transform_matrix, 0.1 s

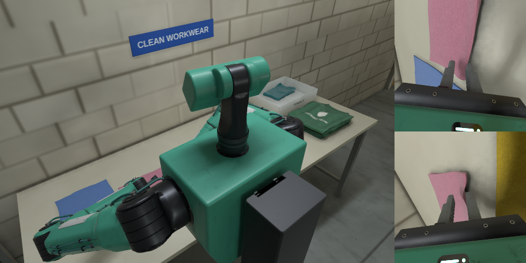R 591 -44 46, 61 1 -79, -79 3 -61, 22. L 595 138 43, 61 0 -79, -79 2 -61, 22. Base. Camera -309 344 1025, 68 -45 -58, -58 -81 -5
right matrix: -0.019 -0.791 0.612 0.591 -0.999 0.032 0.009 -0.044 -0.027 -0.611 -0.791 0.046; gripper: 0.022
left matrix: -0.020 -0.794 0.607 0.595 -1.000 0.023 -0.002 0.138 -0.013 -0.607 -0.795 0.043; gripper: 0.022
base: 0.000 0.000 0.000

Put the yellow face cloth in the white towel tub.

right matrix: -0.020 -0.791 0.612 0.589 -0.999 0.032 0.008 -0.044 -0.026 -0.611 -0.791 0.049
left matrix: -0.020 -0.795 0.607 0.593 -1.000 0.023 -0.001 0.138 -0.013 -0.607 -0.795 0.046
